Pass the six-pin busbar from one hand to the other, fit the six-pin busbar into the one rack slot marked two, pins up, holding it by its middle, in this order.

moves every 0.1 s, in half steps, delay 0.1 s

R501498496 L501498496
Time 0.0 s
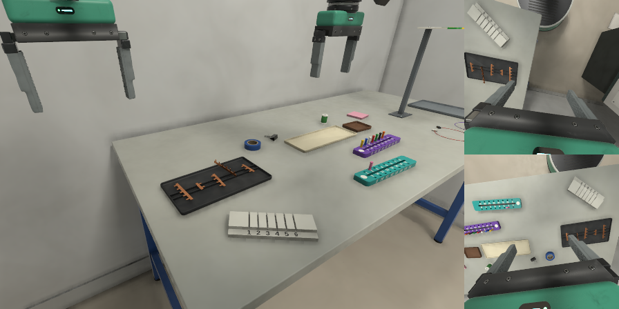C528 R556526408500600500419500441110e633462355 L444525343500600500419500441110e399483261

R501502496 L501502496
R498512498e493512503 L500512498e502516502
R498524498e493528503 L498526498e502530502
R500536498e495540503 L498538498e500542502
R500546498e495544505 L499548496e498548502
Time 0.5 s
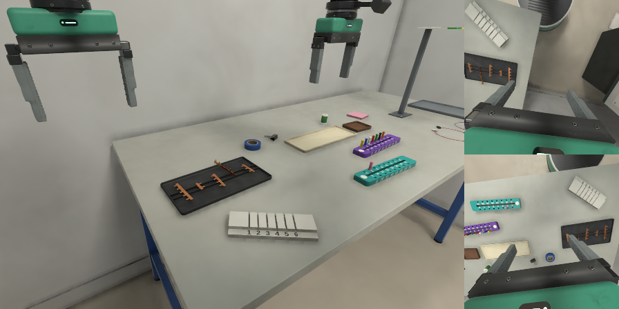C528 R556531408500600500419500441110e633467355 L444531343500600500419500441110e399489261

R501550496e495544505 L501552496e498550502
R501546496e495542503 L500546498e500546502
R499540496e495540503 L498540498e502544502
R499536496e493540503 L499538496e500542502
R501538496e495540503 L501538496e500544502
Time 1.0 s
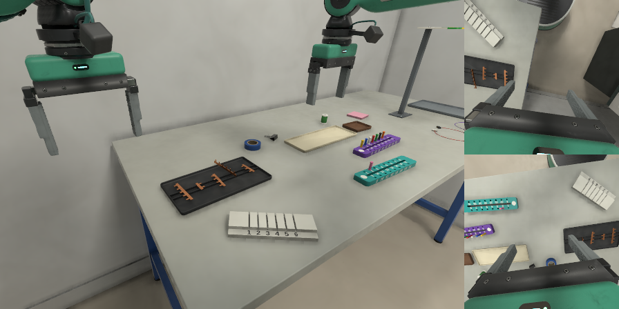C528 R556544408500600500419500441110e633479356 L444544342500600500419500441110e399501261

R500538498e495538503 L500538498e501542504
R500534498e493538503 L500534498e502540502
R499536496e493540503 L498538498e502542502
R499538496e495542503 L499540496e500544502
R500538498e495540503 L499538496e500542502
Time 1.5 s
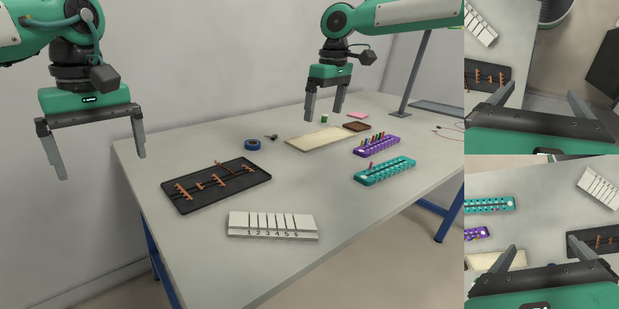C528 R556555408500600500419500441110e633490356 L444554342500600500419500441110e399512261

R500534498e496536501 L500534498e502540502
R501526496e494534499 L500526498e504536503
R501512496e494522501 L500514498e504524503
hold
R498496498 L501498496
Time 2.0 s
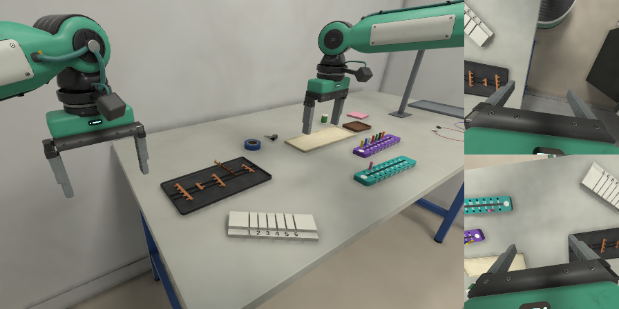C528 R556561408500600500419500441110e633497355 L444560343500600500419500441110e399518261

hold
hold
R496500497502500500460
R482508501506500503460
R463518504511498508460
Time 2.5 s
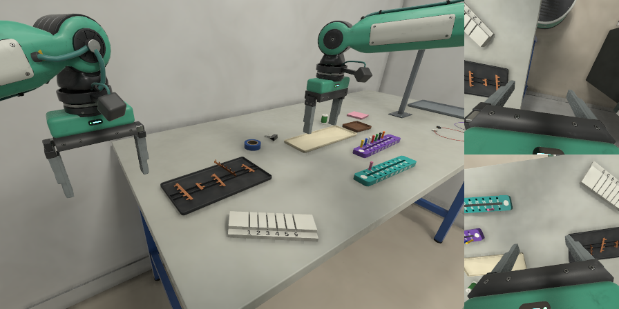C528 R554561409499600502419501441076e632496356 L444560343500600500419500441110e399518261

R438532510516496513460
R421540516522496516460
R412544517524496518477
R410546516525496520500
R410546516525496522500
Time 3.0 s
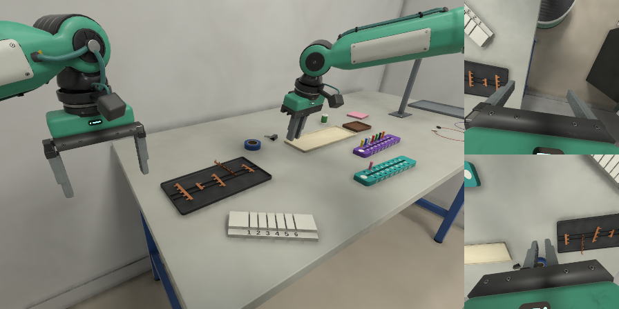C528 R534573413485597520421501438015e623496361 L444560343500600500419500441110e399518261

R410544516525494520500
R412544517523496520500
R417542515521496520500
R440530511518496515500e459518526
R463518504513498510500e484530524
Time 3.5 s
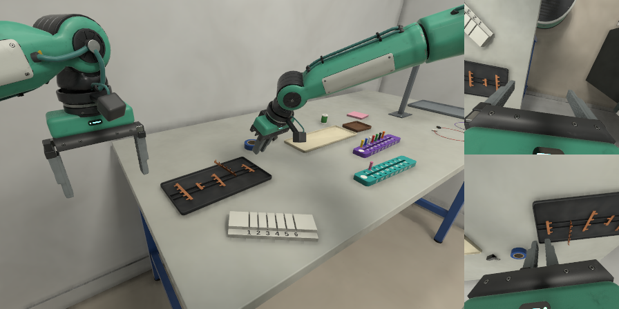C528 R512584418469588537424501435015e609497367 L444560343500600500419500441110e399518261

R486506502
R496500499
hold
hold
hold
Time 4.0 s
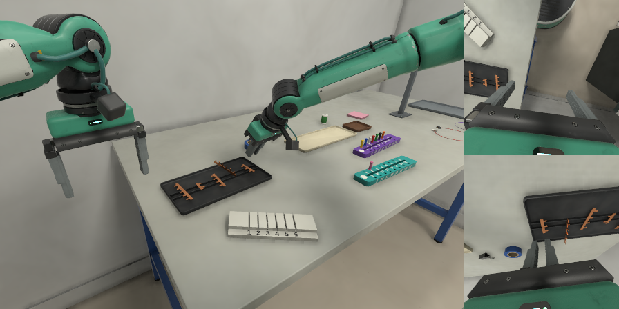C528 R510585418467586539424500435015e609499369 L444560342500600500419500441110e399518261

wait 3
R501496496
hold
hold
R500496498
hold
R499498496
R490500488502498502500
R477502478505498505500
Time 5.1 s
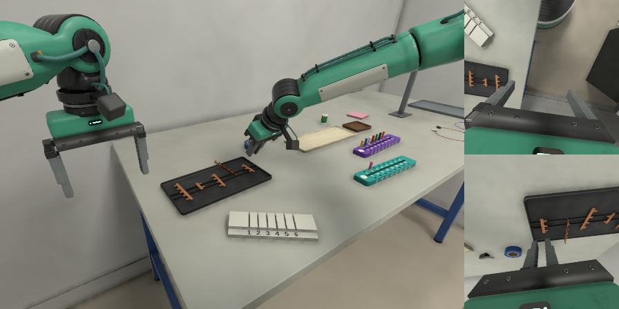C528 R510585417467586539424500435015e609499369 L444560343500600500419500441110e399518261

R466502468507498507500
R460504461509498507500e476506510
R457508463511500508500e479522519
R461518466509500509500e475524520
R473532476505498507500e473522518
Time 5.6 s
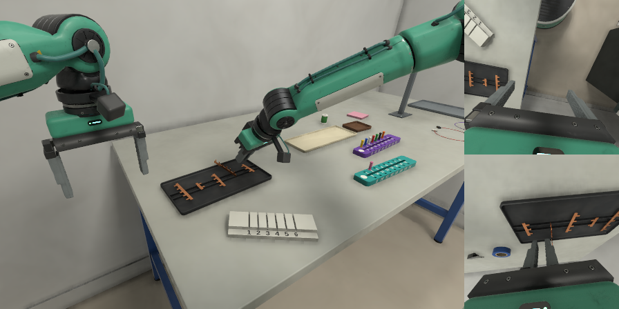C528 R500587409461581545425500434015e604501371 L444560342500600500419500441110e399518261

R486542486e475522518
R495532493502500500500e482520513
R499516496
hold
hold
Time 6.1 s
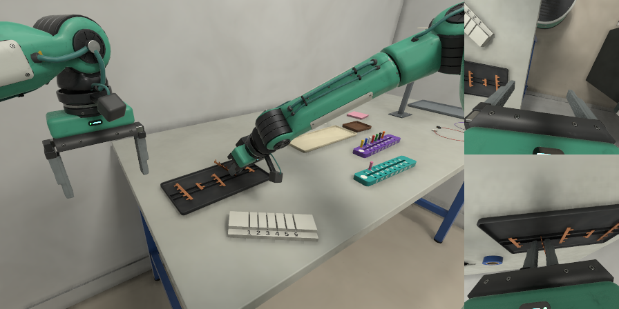C528 R498595407460579546425500434015e600504374 L444560343500600500419500441110e399518261

R500498498500500500485
R500498500
hold
hold
hold
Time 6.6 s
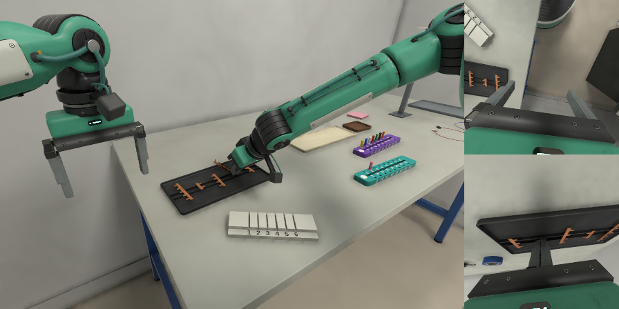C528 R498595407459579546425500434000e600504374 L444560342500600500419500441110e399518261

hold
R501482496 L506500499500504500460
R501464496500498500500 L514502502500508500460
R503456496500486500500 L521502505500512500460
R503456496500472500500 L527502506500516500460
R504462490500464500500 L531504509500516500465
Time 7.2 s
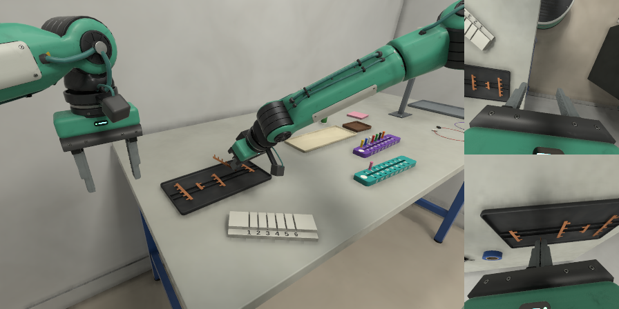C528 R498588407456579543430500429000e605501371 L448561344500600500415500447044e401519264

R505470483500462500500 L531506509502518500500
R506476475500462500500 L529506509502518500500
R507482471500460500500 L529504507500518500500
R509488467500460500500 L531504507500516500500
R509492467500460500500 L531504509500516500500
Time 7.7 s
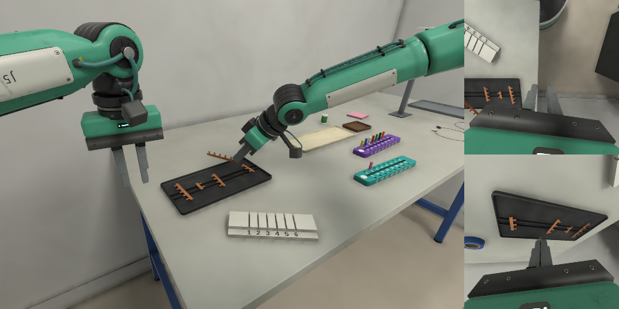C528 R499582401444579525459500409000e616504369 L456563346500600500408500462020e404520270

R509494467500460500500 L529504509500518500500
R509494467500460500500 L529504509500518500500
R510494465500460500500 L529504507500516498500
R510492465500460500500 L529504507500516498500e517500521
R510492465500460500500 L529506509500518500500
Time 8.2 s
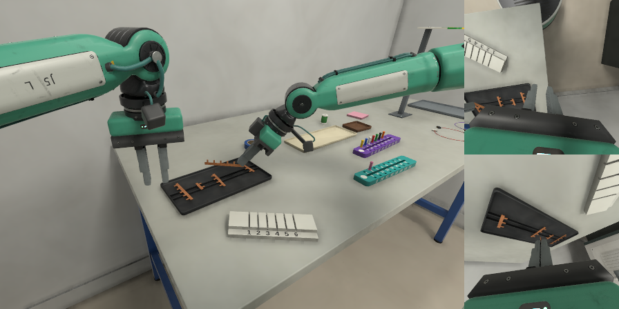C528 R502581393439579503495499400000e625515371 L464564349500600500403500477020e408520275

R510494465502460500500 L531506509500518500500
R509494467502460500500e499510504 L529506507500518500500
R509492467500460498500 L529504507502518500500
R510492465500460498500 L529504507502516500500
R510494465500462500500e489508508 L529504509500516500500
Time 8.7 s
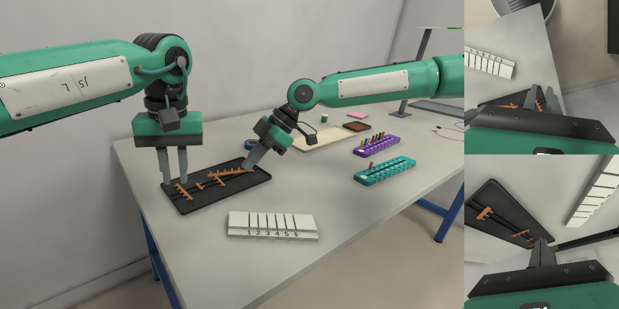C528 R505579384443580481531500405000e626519372 L472566352500600500400500493020e413521281

R510494465500460500500e485494506 L529504509500518500500
R510492465500460500500e481494507 L529504509500518500500
R509492467500462500500 L529504507500518500500
R509494467500462500500 L529504507500518500500
R509494467500460500500 L529504509502516500500
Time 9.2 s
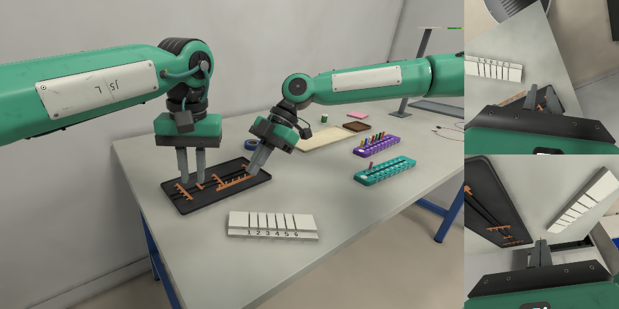C528 R507578376453580462563500422000e622519373 L480568355500600500400500510020e418522286

R510494465500460500500 L529504509502516498500
R510494465500462500500 L529504507500518498500
R510494465500462500500e466488509 L531504507500518500500
R507492467500460500500e463476506 L531504507500518500500
R507492469502462500500 L527504506500516500500
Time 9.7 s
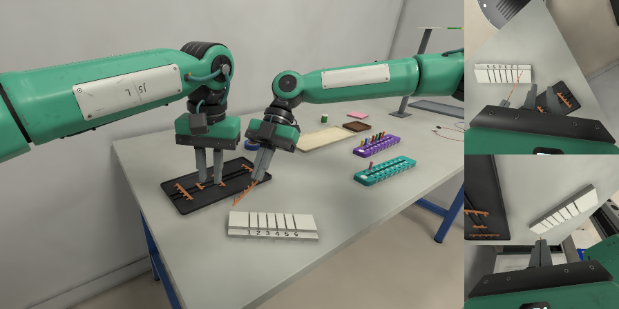C528 R510577367470579447587500450000e616517375 L489569358500600500403500526020e424524291

R506494475500472498500 L519504505500512500500
R504496485500484498500 L512502502
R501498492500492500500 L506500499502502500500
R501498496
hold
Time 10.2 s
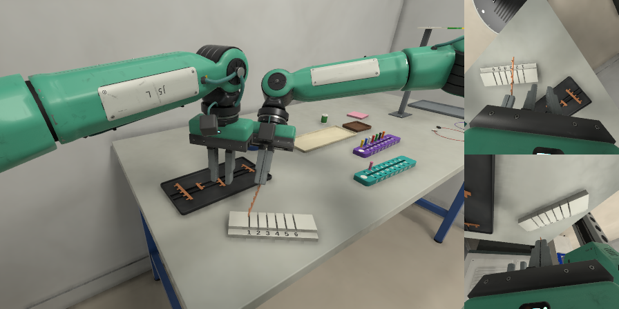C528 R511576363481580443595500468000e612516376 L493570359500600500406500533020e426524293

hold
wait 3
L499496496
hold
L499496496
hold
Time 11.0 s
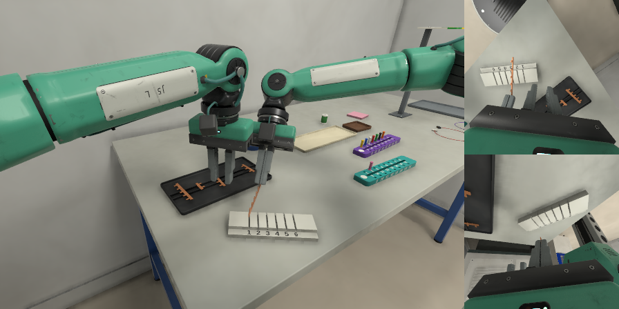C528 R511576363480580443595500467000e612516376 L492570359500600500405500533020e426524293

hold
L513500494
L528500488
L541500484
L547500481500498500500
L551500482
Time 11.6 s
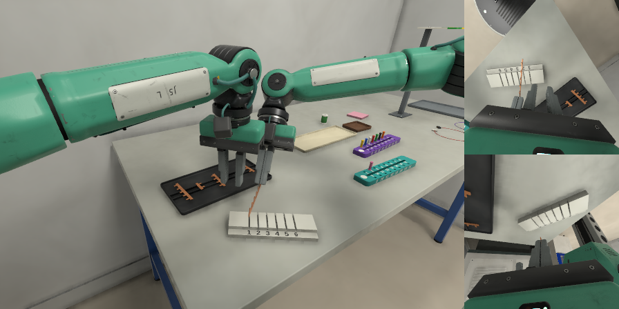C528 R511576363480580443595500467000e612516376 L500570356500600500405500532020e430523295

L551504482
L541518484
L528532488
L511526494
L503514496
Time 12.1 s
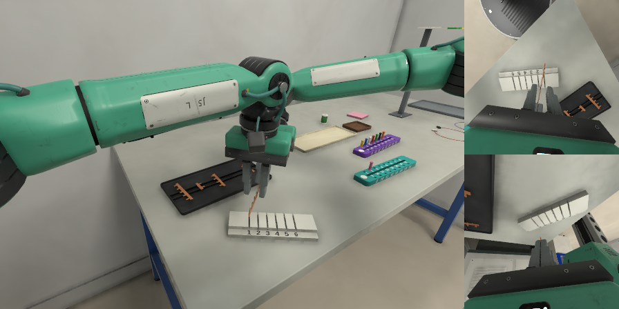C528 R511576363480580443595500467000e612516376 L509576353500600500405500532020e434525298

hold
hold
L500498498500498498480
hold
L498498498500500500500
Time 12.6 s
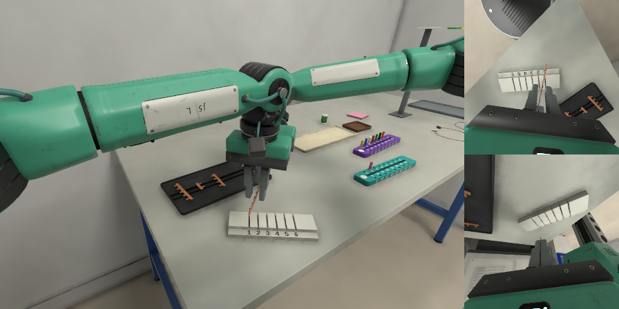C528 R511576363480580443595500467000e612516376 L509576354501600500405501531001e434526298

hold
L501498496
hold
hold
R500498498500500500530
hold
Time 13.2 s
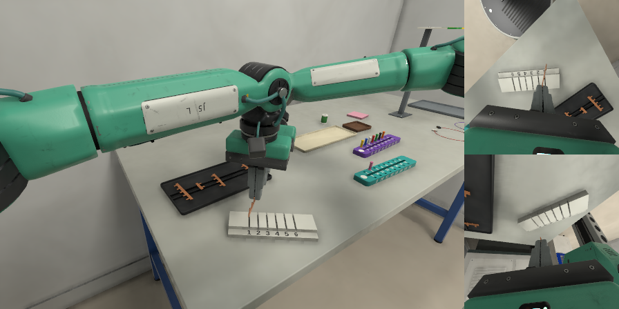C528 R511576363480580443595500467015e612516376 L509576353500600500405500531001e434526298

hold
hold
R500496500
R506490513
R513482530 L500500498
R525472550 L503504505500494500500e508498503
